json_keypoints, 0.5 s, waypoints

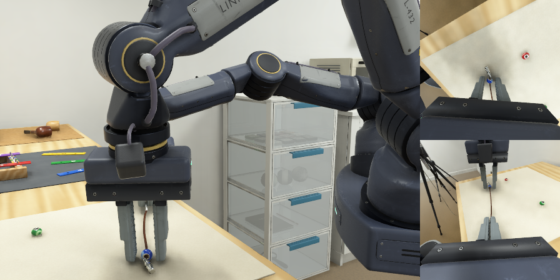R 480 344 22, -39 77 -50, 89 45 0, 2. L 410 495 16, 3 -12 -99, 96 28 0, 24. Camera 216 897 230, 27 -94 -19, -96 -27 -1
{"right": {"points": [526.3, 251.1, 82.7, 469.6, 338.7, 22.4, 489.7, 348.8, 22.4]}, "left": {"points": [406.1, 509.5, 134.6, 431.0, 501.4, 15.5, 388.7, 488.9, 15.6]}}

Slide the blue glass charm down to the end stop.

{"right": {"points": [526.5, 250.4, 82.3, 470.4, 338.9, 22.9, 488.5, 348.1, 22.9]}, "left": {"points": [406.0, 508.1, 134.4, 424.2, 498.0, 15.3, 395.4, 489.5, 15.4]}}
